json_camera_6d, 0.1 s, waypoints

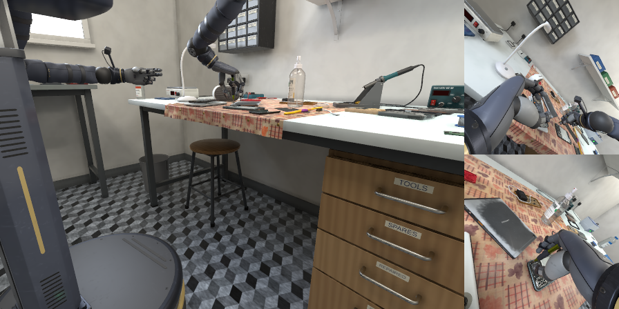R 2 -252 970, 18 93 32, 97 -22 7, 23, tips 14 28 124, 24 65 125, 6 66 125, -10 40 66, -21 39 60. L -338 -366 1042, 95 9 -31, -33 28 -90, 35, tips 15 -22 124, 24 -72 125, 6 -72 125, -10 -40 66, -22 -39 59. Base. Camera 856, 0 -96 -29
{"right": {"position": [0.002, -0.252, 0.970], "rotation": [-0.137, -0.301, 0.944, 0.973, -0.218, 0.072], "gripper": 0.023, "thumb": [0.014, 0.028, 0.124], "index": [0.024, 0.065, 0.125], "middle": [0.006, 0.066, 0.125], "ring": [-0.010, 0.040, 0.066], "little": [-0.021, 0.039, 0.060]}, "left": {"position": [-0.338, -0.366, 1.042], "rotation": [-0.005, -0.956, -0.293, -0.327, 0.278, -0.903], "gripper": 0.035, "thumb": [0.015, -0.022, 0.124], "index": [0.024, -0.072, 0.125], "middle": [0.006, -0.072, 0.125], "ring": [-0.010, -0.040, 0.066], "little": [-0.022, -0.039, 0.059]}, "base": [0.000, 0.000, 0.000]}

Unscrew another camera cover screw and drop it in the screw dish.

{"right": {"position": [0.003, -0.242, 0.972], "rotation": [-0.156, -0.297, 0.942, 0.973, -0.211, 0.095], "gripper": 0.023, "thumb": [0.014, 0.028, 0.124], "index": [0.024, 0.065, 0.126], "middle": [0.006, 0.066, 0.125], "ring": [-0.010, 0.040, 0.065], "little": [-0.021, 0.039, 0.059]}, "left": {"position": [-0.337, -0.366, 1.043], "rotation": [-0.003, -0.957, -0.292, -0.327, 0.277, -0.904], "gripper": 0.035, "thumb": [0.016, -0.023, 0.124], "index": [0.024, -0.071, 0.125], "middle": [0.006, -0.072, 0.125], "ring": [-0.010, -0.040, 0.066], "little": [-0.021, -0.039, 0.059]}, "base": [0.000, 0.000, 0.001]}
